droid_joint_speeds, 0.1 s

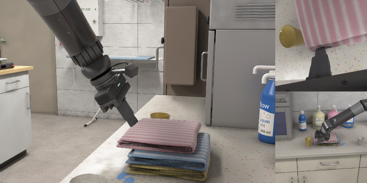R joints 55 50 50 88 -79 54 -59, 695 -352 58, 26 -47 -85, -96 0 -29, 0. Camera -72 -562 278, 95 25 -17, 25 -97 1

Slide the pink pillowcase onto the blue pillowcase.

[0.14, -0.04, 0.02, 0.05, 0.06, -0.07, -0.11, 1.00]
